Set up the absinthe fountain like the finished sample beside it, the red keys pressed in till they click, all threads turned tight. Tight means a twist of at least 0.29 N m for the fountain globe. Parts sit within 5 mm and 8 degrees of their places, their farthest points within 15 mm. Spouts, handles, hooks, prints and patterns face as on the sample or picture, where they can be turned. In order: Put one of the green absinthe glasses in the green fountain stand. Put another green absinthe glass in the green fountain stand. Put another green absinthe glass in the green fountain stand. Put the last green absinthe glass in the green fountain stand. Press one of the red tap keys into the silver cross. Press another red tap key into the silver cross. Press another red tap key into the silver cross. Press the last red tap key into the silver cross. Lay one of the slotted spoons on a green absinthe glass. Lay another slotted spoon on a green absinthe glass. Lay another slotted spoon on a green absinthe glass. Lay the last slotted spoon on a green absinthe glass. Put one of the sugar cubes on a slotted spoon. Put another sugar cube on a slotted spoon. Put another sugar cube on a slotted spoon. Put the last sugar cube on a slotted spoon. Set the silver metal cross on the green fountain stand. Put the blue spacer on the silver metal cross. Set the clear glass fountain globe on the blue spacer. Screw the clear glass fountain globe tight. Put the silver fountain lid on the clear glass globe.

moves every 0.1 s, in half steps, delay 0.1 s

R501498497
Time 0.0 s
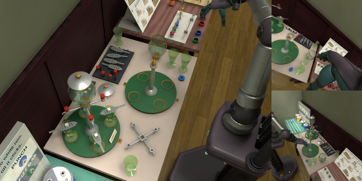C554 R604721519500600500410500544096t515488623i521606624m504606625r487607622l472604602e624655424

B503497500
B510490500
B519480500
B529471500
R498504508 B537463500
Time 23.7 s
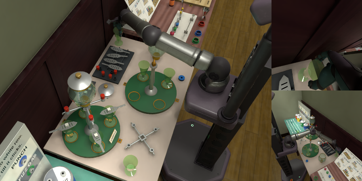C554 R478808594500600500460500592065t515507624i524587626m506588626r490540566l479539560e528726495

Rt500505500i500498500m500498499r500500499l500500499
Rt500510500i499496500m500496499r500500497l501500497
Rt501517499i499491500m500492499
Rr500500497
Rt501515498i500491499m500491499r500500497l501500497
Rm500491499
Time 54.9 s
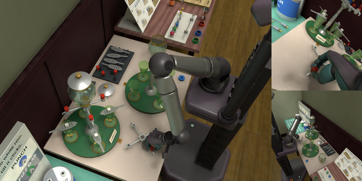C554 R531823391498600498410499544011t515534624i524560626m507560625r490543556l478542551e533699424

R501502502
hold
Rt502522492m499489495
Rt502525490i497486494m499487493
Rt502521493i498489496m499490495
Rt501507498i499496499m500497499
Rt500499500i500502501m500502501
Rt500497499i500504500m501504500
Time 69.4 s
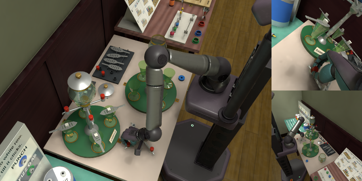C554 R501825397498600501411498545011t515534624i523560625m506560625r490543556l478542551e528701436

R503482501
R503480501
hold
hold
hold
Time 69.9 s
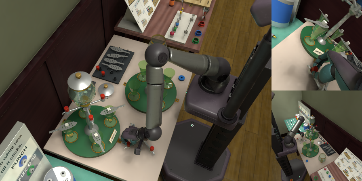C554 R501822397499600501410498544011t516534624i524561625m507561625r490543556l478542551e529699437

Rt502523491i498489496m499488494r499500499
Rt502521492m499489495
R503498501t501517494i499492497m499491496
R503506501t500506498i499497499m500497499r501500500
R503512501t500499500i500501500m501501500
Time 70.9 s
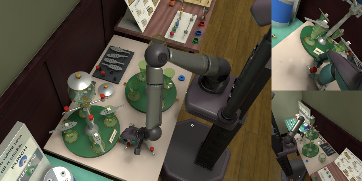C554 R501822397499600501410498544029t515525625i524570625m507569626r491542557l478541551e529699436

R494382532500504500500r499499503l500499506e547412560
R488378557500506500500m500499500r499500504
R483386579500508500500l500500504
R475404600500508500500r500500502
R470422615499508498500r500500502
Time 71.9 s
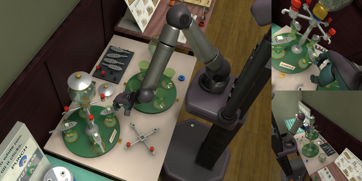C554 R492791427500600501415499552034t515522624i524571625m507571626r490541566l478539560e549672463

R456508638500510500500
R453516637500510500500
R453524637500508500500
R452528635501508502500
R453532633499510503500
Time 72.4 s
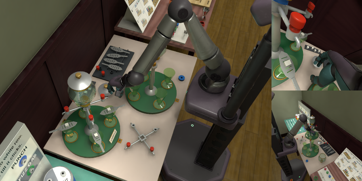C554 R482793457500600500418500558034t515522624i524571625m507571626r490540566l478539560e551672474

R453536633499510503500
R452538631500510500500
R450538632500510500500
R450538632500510500500
R449540630500512500500
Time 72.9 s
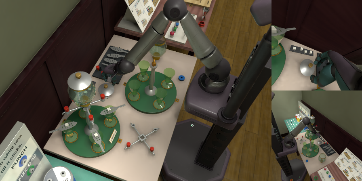C554 R471800482500600500422500563034t515522624i524571625m507571626r490540566l478539560e548679484

R448540629501512502500
R450542628501514502500
R451546622501514502500
R458550603500512500500
R466552582500510500500
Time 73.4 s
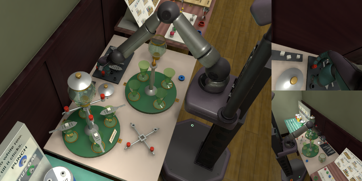C554 R461809507500600500428500570034t515522624i524571625m507571626r490540566l478539560e543691494

R480540552
hold
hold
hold
hold
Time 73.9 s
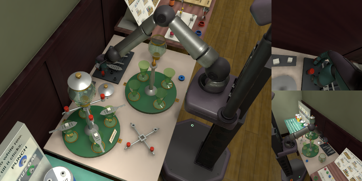C554 R458815515501600500431500572034t515522624i524571625m507571626r490540566l478539560e540699499

hold
R502512499t500505500i500496500m500494500
R502524499
R502536499t500505500i500496500m500494500
R503540501t500505500i500496500m500494500
R503530501t500504500i500496500m500494500
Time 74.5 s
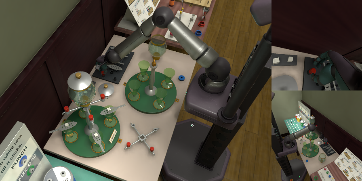C554 R457819515501600500431500572024t515527624i524567625m507565626r490540566l478539560e539701498

Rt500504500i500496500m500494500
Rt499504500i500495500m500494500
Rt499499500i500495500m500499499
Ri500495500
Ri500495500
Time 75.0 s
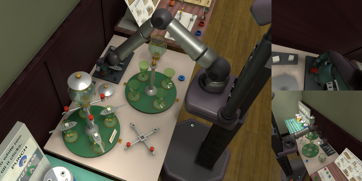C554 R457822516500600500431500572016t515529625i524560625m507560626r490540566l478539560e537704498

Rt500506499i499500500m500497500
Rt501511498i499499499m499495499r500501498l501500498
R503496498t501511497i499498498r500500497
R507476493i499496499m499494498l501500497
R516454481t501509498i499495499r500500497
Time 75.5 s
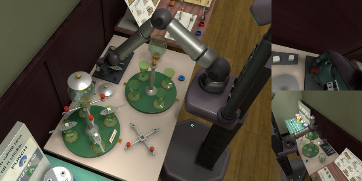C554 R458822515501600500431500572013t515531624i524560625m506559626r490540564l479540558e537704498

R536440452r500500497l501500498
R558438422i499494498r500500497l500500498e531424474
R576444399t500510497r500500497l500500498
R584448389t500511497m500494497l500500498
R586454384t500513496i499494498r500501497l500501498
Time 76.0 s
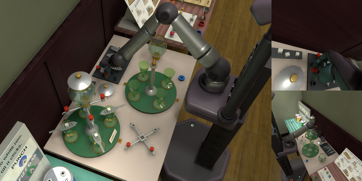C554 R466812503500600500431500572013t515531625i524560625m506559626r490540560l479540555e542693495

R586456381m500493497l500501498
R586458381r500501498l500501498
R587460378r500501498l500501498
R588466380
R590472379
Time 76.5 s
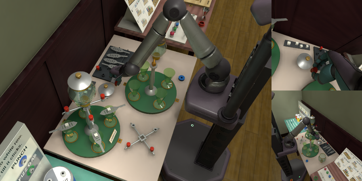C554 R482803480500600500431500572013t515531624i524560625m506559626r490541557l478541551e548679484

R594486383r499502499
R600498384
R603512389e488498454
R606520390
R606526394
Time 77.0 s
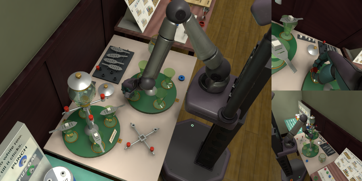C554 R499802459500600500431500572013t515531624i524560625m506559626r490543556l478542551e549673474

R609530395
R607534396
R608538398
R606542401
R604548405
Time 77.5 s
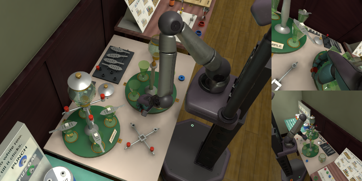C554 R521808436500600500431500572013t515531624i524560625m506559626r489543556l478542551e542678461

R590552418
R575552435e453576416
R550538460
hold
hold
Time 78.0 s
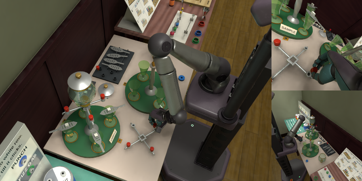C554 R536818422500600500431500572013t515531624i524560625m506559626r489543556l478542551e532692444

hold
R502500499
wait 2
R503504501496500498500
R504508500492500495500
R504510502t500511497
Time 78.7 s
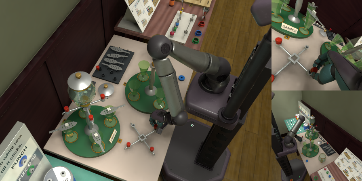C554 R537818422500600500431500572013t515531624i524560625m506559626r489543556l478542551e531693442

R503512501
R503512501497500499500
R503514501
hold
hold
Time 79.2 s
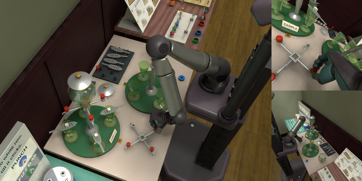C554 R537821421503600497431504572013t515531624i524560625m506559626r489543556l478542551e530695444

hold
hold
R501508502t500515496i499492497m500492497r500500501
R501516502t501524491i498487495m500487494l501500501
R503524501t502530487i497484493m499485492
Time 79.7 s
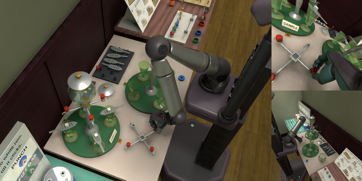C554 R537822421502600497431504572012t515531624i524559625m506559626r490543556l478542551e529696443

R502524499t503530487m499484492
R502522499t504530488m499483492r500500499l500500499
R503522501
R502524499t505531487i497486495m498484492
hold
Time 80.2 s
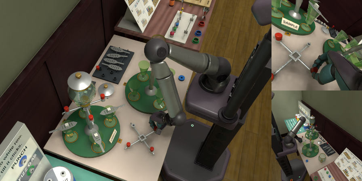C554 R537824422502600497431504572011t514532624i524558625m508558625r490543556l478542551e528698442

R503512498
R503500498
R503490498
R503480498
R503480501
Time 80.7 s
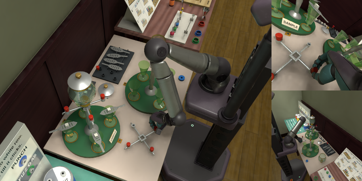C554 R537824422502600497431504572011t514532624i524558625m507558625r490543556l478541551e528698442

hold
hold
R503496501
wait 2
R503506501t502517495i499492497m499491496
R503512501t500501500i500499500m500499500
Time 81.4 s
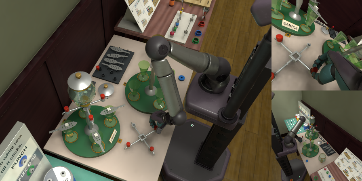C554 R537822421503600497431504572011t514532624i524558625m507558625r490543556l478541551e529696443

R503512501t500498500i500502500m500502500
R500502500t500497500i500505500m500504500
R498472501t500491499i500511499m500512499r500499502l500499501
R493440507500502500500t501490499i500512500m500514499r500497503l501498505
R470416523t501494500i499508500m500509500r500498506l500499504
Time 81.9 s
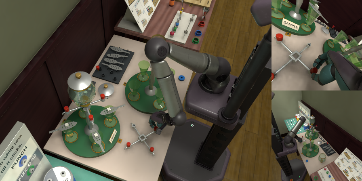C554 R537823421503600497431504572018t514528625i524562625m507562626r490543556l478541551e529696443

R445410541500504500500t501499500m500502500r500499504l501498504
R420420561500506500500l501499504
R405436575501506502500r500500502l501500504
R397452585501506502500t500501500r500500502e549454587
R393464590501506502500r500500502l500500502
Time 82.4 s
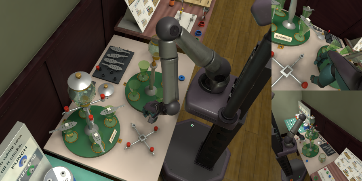C554 R526808429503600497433504574035t515522624i523572625m507572625r490540562l479539558e540680457

R393474597501508502500r500500502
R395480600501508502500r500500502
R400488604501510502500m499500500r500500502
R403492609501510502500
R408498613501510502500
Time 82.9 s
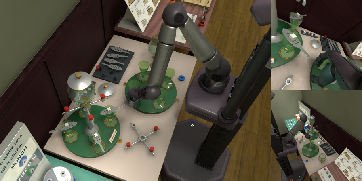C554 R505803447502600497436504577034t515522624i523572625m507572625r490540565l478539560e546676471

R410502617501510502500
R416506618501512502500
R417508620502512503500
R419510620502512503500
R420512622502512503500
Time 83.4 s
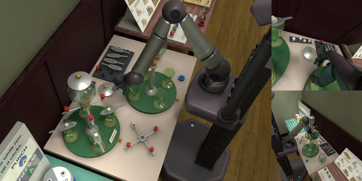C554 R489803467502600497442503581034t515522624i523572625m506572625r490540566l478539560e546679481

R423512623501512502500
R423514623503512501500
R423514623503512501500
R422516621503512501500
R421516619501512502500
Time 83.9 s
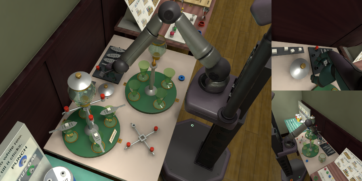C554 R471806493501600499449502586034t515522624i523572625m506572625r490540566l478539560e543687489

R421518619501512502500
R421520619502512503500
R424524613502512503500
R433532598501510502500
R450538578501508502500
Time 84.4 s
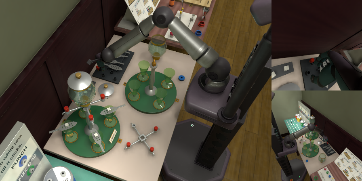C554 R455810516500600499456501590034t515522624i523572625m506572625r490540566l478539560e538702497

R469532549
R485518526
hold
hold
hold
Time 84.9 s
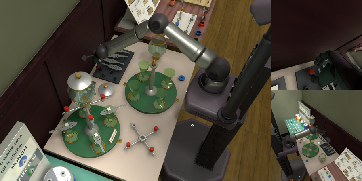C554 R448815526500600499459501591034t515522624i523572625m506572625r490540566l478539560e535712500

hold
R502512499t500504500i500496500m500495500
R503526498
R503538498t500504500i500496500m500495500
R504540500t500503500i500496500m500495500
R503530501t500503500i500496500m500495500
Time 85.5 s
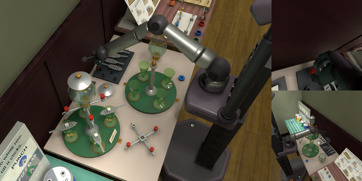C554 R448818526500600500459500591027t515526624i523568625m506567625r490540566l478539560e534714500

Rt500503500i500496500m500495500
Rt500504500i500496500m500495500
Rt500504500i500496500m500495500
Rt500501500i500496500m500498500
Rt500499500i500495500m500501500
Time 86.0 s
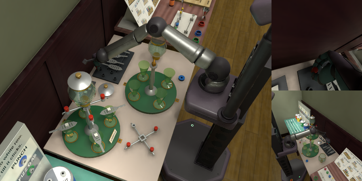C554 R448823526500600500459500591017t515530624i523562625m506561625r490540566l478539560e533717500

Rt500501500i501500500m500499500
Rt500507498i500499499m500496498r500500499l501500499
R503494498t501509498r500500497l501500497
R505474497t500507498i499498499
R511452488500502500500t500507498i499497499r500500497l501500497
